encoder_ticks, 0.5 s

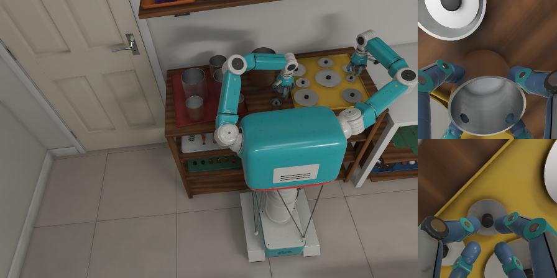R joints 81 85 -60 87 99 -98 -68, 496 -469 66, 0 -1 -100, 1 100 -1, 24, tips 0 -18 123, 18 0 123, 0 19 123, -18 0 123. L joints 128 20 -96 83 116 -74 -12, 433 -62 56, 12 4 -99, 8 100 5, 58, tips 0 35 122, 36 0 122, 0 -37 122, -36 0 122. Torso joints 252. Base. Camera -740 289 1267, 60 5 -80, -6 -99 -11
2967,3017,1369,3039,3171,930,1279,24,0,-18,123,18,0,123,0,19,123,-18,0,123,3508,2274,956,2997,3371,1207,1912,58,0,35,122,36,0,122,0,-37,122,-36,0,122,252,0,0,2048

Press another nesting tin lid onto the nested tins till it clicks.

2958,3018,1325,3055,3174,988,1284,24,0,-19,123,18,0,123,0,18,123,-18,0,123,3508,2273,955,3000,3369,1208,1914,44,0,2,106,-10,-2,94,2,9,95,9,-2,96,251,0,0,2048
